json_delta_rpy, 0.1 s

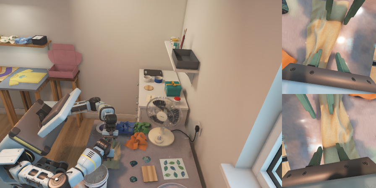R 586 -50 29, 0 35 -94, 100 0 0, 44. L 588 66 29, 0 -35 -94, -100 0 0, 44. Base. Camera 786 -988 1129, 0 86 -52, 100 3 6

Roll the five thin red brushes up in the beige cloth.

{"right": {"position": {"x": -0.1, "y": 0.8, "z": 6.3}}, "left": {"position": {"x": 0.4, "y": -0.8, "z": 6.0}}}
